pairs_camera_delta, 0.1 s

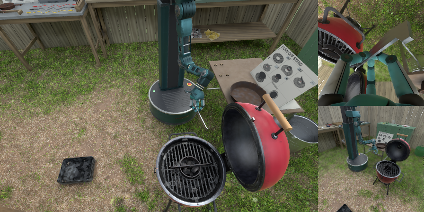R 265 25 1138, 13 87 47, 95 -24 18, 0, tips 0 -13 152, 5 3 151, -5 3 150. Base. Camera 1465, -2 -64 -77

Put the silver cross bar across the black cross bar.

position x=-41 y=+31 z=-9 rotation rx=-0.4 ry=+3.2 rz=+3.4 grip=+21 thumb thumb_x=+0 thumb_y=+24 thumb_z=-14 index index_x=-26 index_y=-15 index_z=-23 middle middle_x=+24 middle_y=-14 middle_z=-19 | base forward=+0 left=+0 turn_left=+0.0
